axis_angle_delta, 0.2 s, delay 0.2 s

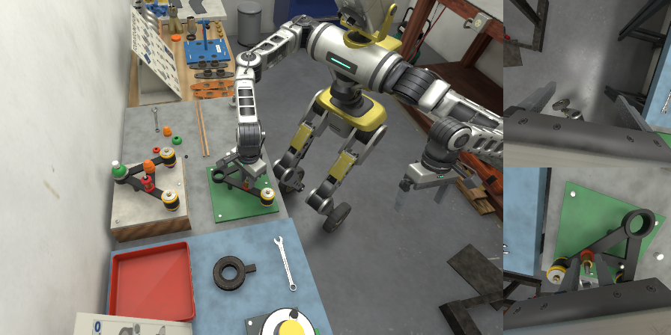R 537 25 97, -1 0 -100, 0 -100 0, 28. L 303 434 208, 13 22 -97, 87 -50 0, 110. Base. Camera 915 416 836, -45 -45 -78, -73 68 3

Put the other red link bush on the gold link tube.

right position: 0.4 -1.1 4.7; rotation: 0.37 -0.93 -0.02 0.9; gripper: 4.3
left position: 0.0 0.0 0.0
base: 0.0 0.0 0.0
